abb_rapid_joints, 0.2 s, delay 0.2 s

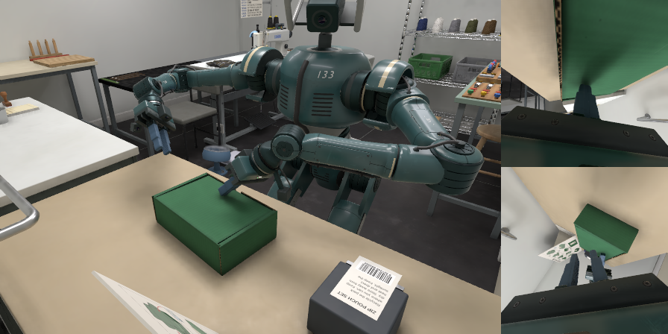R joints 68 70 -64 110 -64 45 -87, 496 -187 155, 39 77 -51, -75 -7 -66, 22. L joints 79 42 -82 111 -96 48 -30, 469 7 90, 25 -68 -69, 94 -1 34, 0. Torso joints 266. Base. Camera 930 487 501, -67 -58 -47, -65 76 -1
T_ROB_R: MoveAbsJ [68.3,69.8,-64.0,109.8,-64.3,45.4,-86.8], vmax, fine, tool0;
T_ROB_R: g_MoveTo 22.1;
T_ROB_L: MoveAbsJ [79.1,41.6,-81.8,111.1,-95.9,47.7,-30.4], vmax, fine, tool0;
T_ROB_L: g_MoveTo 0.0;
Set_torso [266.0];
Set_base [0.0,0.0,0.0];

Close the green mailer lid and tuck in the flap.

T_ROB_R: MoveAbsJ [85.1,55.3,-70.3,90.4,-60.4,75.3,-58.9], vmax, fine, tool0;
T_ROB_L: MoveAbsJ [80.5,41.5,-80.9,111.3,-94.4,49.3,-30.0], vmax, fine, tool0;
T_ROB_L: g_MoveTo 0.1;
Set_torso [263.4];
